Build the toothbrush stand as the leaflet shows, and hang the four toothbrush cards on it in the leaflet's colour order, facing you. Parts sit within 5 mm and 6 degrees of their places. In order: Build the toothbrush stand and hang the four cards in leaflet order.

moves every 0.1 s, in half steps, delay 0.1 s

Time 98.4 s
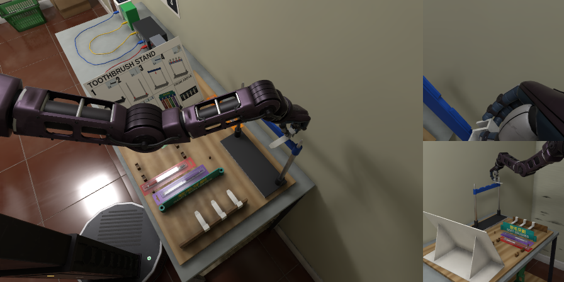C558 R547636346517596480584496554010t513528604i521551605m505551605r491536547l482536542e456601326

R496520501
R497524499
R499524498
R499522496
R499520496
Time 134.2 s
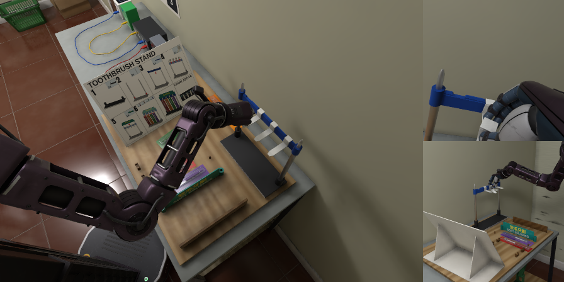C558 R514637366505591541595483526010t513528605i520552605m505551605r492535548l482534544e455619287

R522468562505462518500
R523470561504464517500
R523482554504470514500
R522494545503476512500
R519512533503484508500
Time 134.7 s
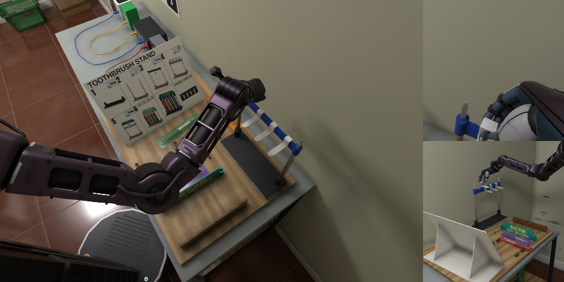C558 R518632380481589541585494552010t513528605i520552605m505551605r492535548l482534544e464607300

R516520521
R507520510
R501508504
R497500499500500500500
R497498499
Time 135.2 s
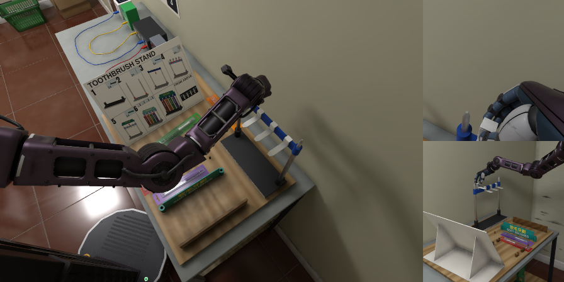C558 R521635384477588541582496557010t513528605i520552605m505551605r492535548l482534544e465606305

hold
hold
R497502499
R499506498498500501500
R498514497
R499520498
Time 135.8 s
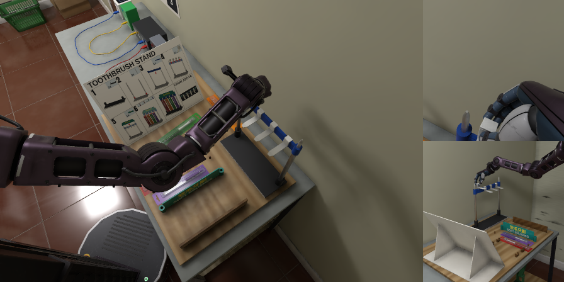C558 R521636384476588540582497557010t513528605i520552605m505551605r492535548l482534544e465606306

R497524499
R499522498500500500500
R499522496
R500520493
R499520496
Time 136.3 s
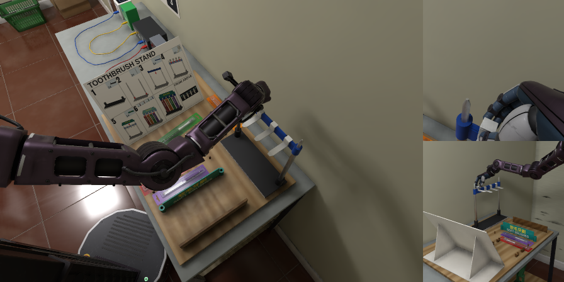C558 R522642383475588540582497557010t513528605i520552605m505551605r492535548l482534544e464607307

R496518498
R497512499
R497504499
Rt501514495i498492497r500501499l500501499
hold
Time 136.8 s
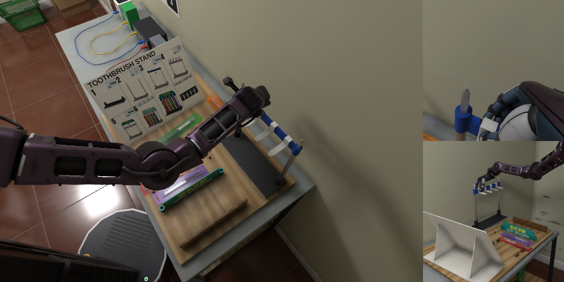C558 R522645383476588540582497557010t513528605i520551605m505551605r492535548l482534543e463608307

hold
R497498499t500508498i500496499m500496499
R497496499t500501500i501500500m500501500r500499500l500499501
Rt500498500i500503500m500502500
R497494499t500497500i500505500m500504500
R494478499t500492500i500509500m500508500r500500501l500500501
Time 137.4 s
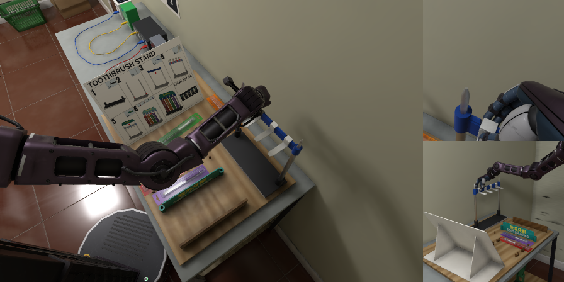C558 R522645383475588540582497557015t512526605i520554605m505553605r492535547l482534543e463608307

R490458495502500496500i500506501r500499505
R469450482508500487500m500504500l501499504
R444454465516500477500
R421474449521498470500r500500502
R411492441521496467500r500500502l500500501
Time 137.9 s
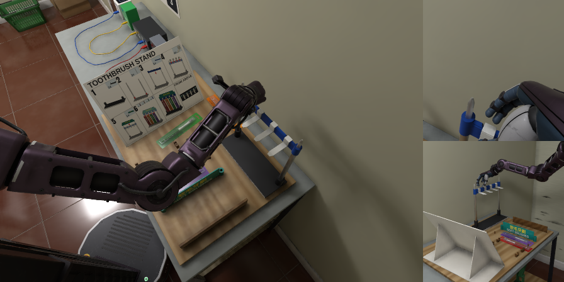C558 R514636377487587547581482556028t512519605i520560606m505560606r492534552l482533547e460613291

R421510444514488467500l500500502
R436520453505480468500t500501500r500500502
R457528466495474470500
R468530473488470474500l500500501
R476528478485468477500
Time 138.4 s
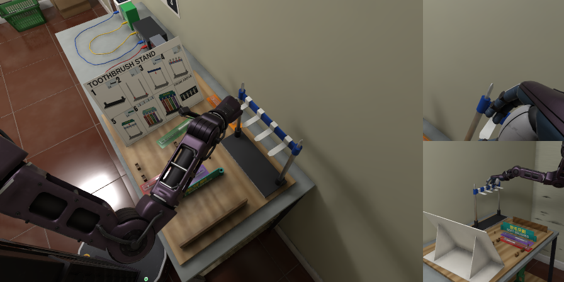C558 R501640367501587549564462567028t512519605i520560606m505560606r492534555l482532549e452618273

R476528478484468475500
R476528478484470475500
R476526478484468475500
R476526478484468475500
R476528478485468477500
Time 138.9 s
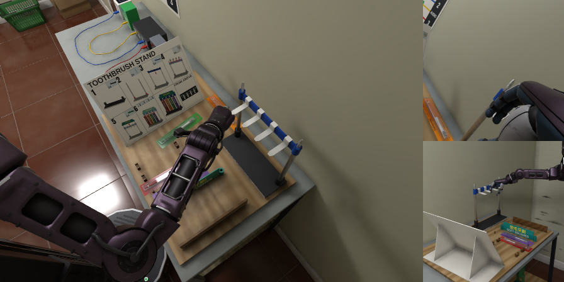C558 R496647361509592538536461585028t512519605i520560606m505560606r492534555l482532550e456608265

R475530476485468477500
R475532476485468477500
R471538474484466479500
R469542470482466483500
R468548466481464486500e519462500
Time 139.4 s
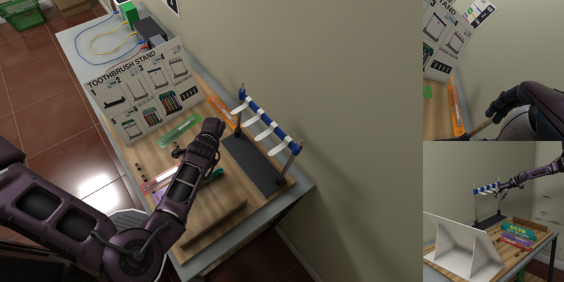C558 R491655354516594530505469595028t512519605i520560606m505560606r492534555l482532550e462596261

R467552464481464489500
R463558462481462493500
R459562460481462496500
R458566458479460501500
R459568455478462503500
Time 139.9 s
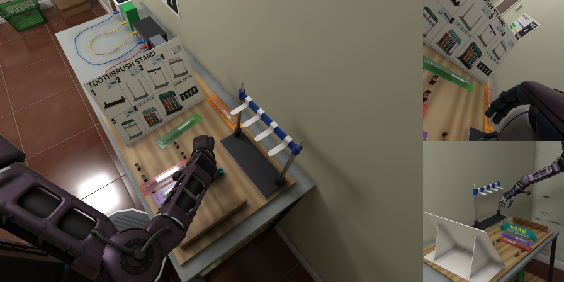C558 R483670344514597520474484595028t512519605i520560606m505560606r492534555l482532550e460600261

R462572456478464507500
R461576454478466510500
R463570457479468511500
R466564462480472510500
R474548471485480510500
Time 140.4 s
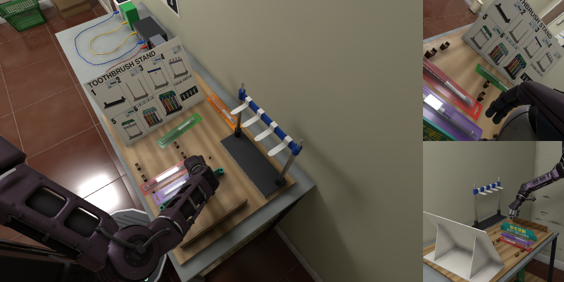C558 R474686333503600506449497586028t512519605i520560606m505560606r492534555l482532550e457608265

R481536479488486508500
R488518489493492504500
R495508496
hold
R498500501
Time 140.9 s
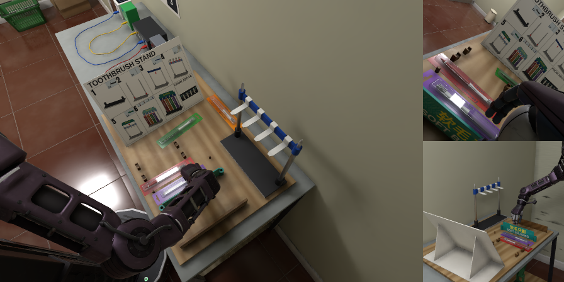C558 R472691330499600501444499583028t512519605i520560606m505560606r492534555l482532550e456610267

hold
R498516501t500506500i500493500m500494500
R500546500499500498500
R498560501t500506500i500492500m500494500
R498548501t500506499i500492499m500494499
R498526501499500498500t500506499i500493499m500494499
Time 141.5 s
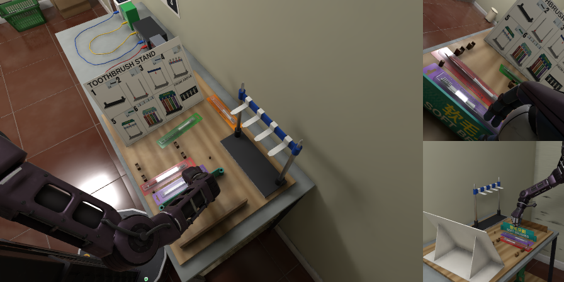C558 R472699330500600500444499583014t512526605i520552606m505553606r492534555l482532550e453617272

R498510501t500505500i500493500m500495500
Ri500495500m500496500
Rt500504500i500499499m500496500
Rt500505500m500495500
Rt500501499m500495500
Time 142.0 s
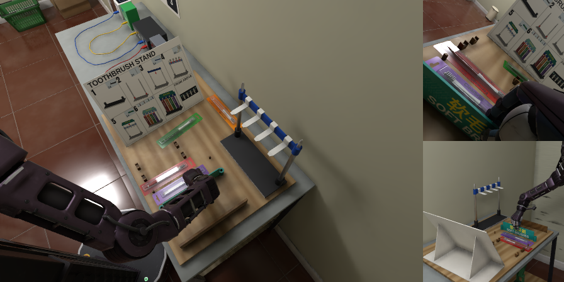C558 R472702330500600500444500583002t513531605i520546606m505546605r492534555l482532550e452617273

Rt501508497i499494498m500497498
Rt502516493i498490497m499494495r500500498l501501498
Rt503522490i497489496m499492494
Rt502521491r500500497l501500498
Rl500500498
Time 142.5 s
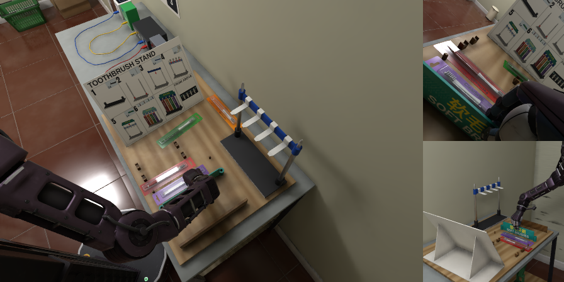C558 R472702330500600500444500583000t513533604i519545605m505545604r492534553l483533548e452617273

Rt503519492i498489496r500500498l500500498
R498496501r500500498l500500498
R498492501
R498484501r499500498l500500498
R498478501
R498478501
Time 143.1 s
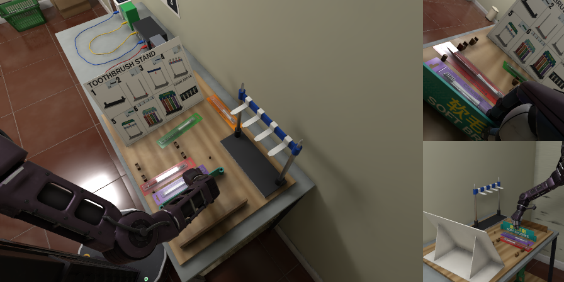C558 R471700330500600500444500583000t513533604i520545606m505545604r492533550l482533545e453616272

Rt502519492r500501499l500501499
Re509492499
hold
hold
R498498501r500501499l500501499
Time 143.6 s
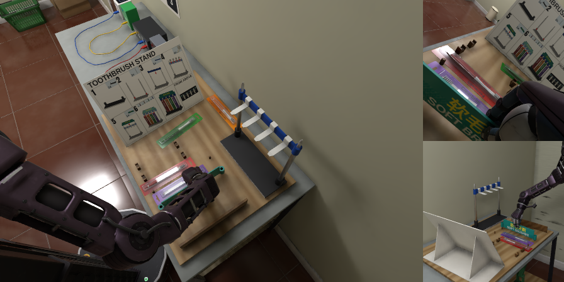C558 R472698330500600500444500583000t513533604i520545606m505545604r492534548l482534544e455614271

R498494501
R501474502500502500500
R504450502501504497500
R513420506506514494500
R518400510511524491500t502519492i498489495m500492496r500501499
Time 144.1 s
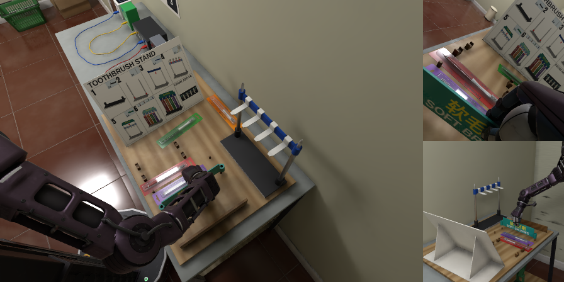C558 R472692330501600500445500584000t512533604i520544606m505545604r492535547l482535543e457608266

R526388514516530487500
R530384516517534486500
R529384519519534485500e502434448
R529384519519536485500e482462447
R529386519519536485500e462502449
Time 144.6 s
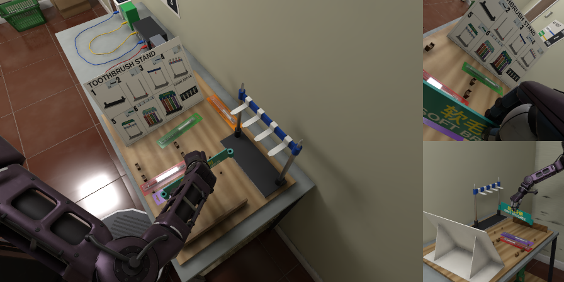C558 R480666334513598511468493594000t512533604i521543605m506546605r492536547l482535543e460592253

R533388517516538485500e448536457
R538390518515538486500e453548476
R542394520514540488500
R547400524514540493500
R550408529512542497500t504519492m498491495
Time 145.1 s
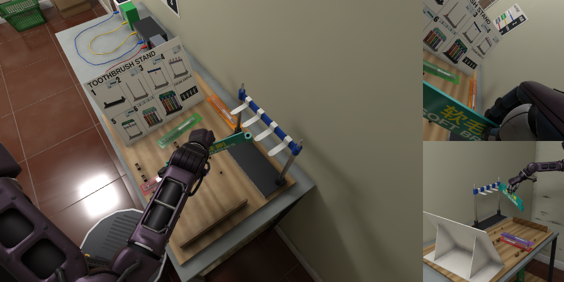C558 R489640338528594518497483598000t512533604i521543605m506546605r492536547l482535543e452599248

R555414533510542501500
R556424535508542505500
R556436535505542508500
R559446536505542511500
R560458537503540515500
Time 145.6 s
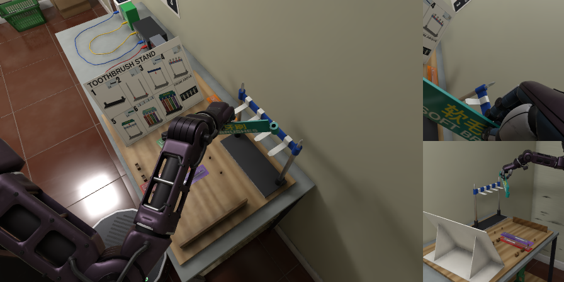C558 R502622345530594514531477592000t512533604i521543605m504546605r492536547l482535543e460598258

R561468539500538519500
R561476539500536522500
R560480537500534522500
R560482537500534522500
R559484536498534523500
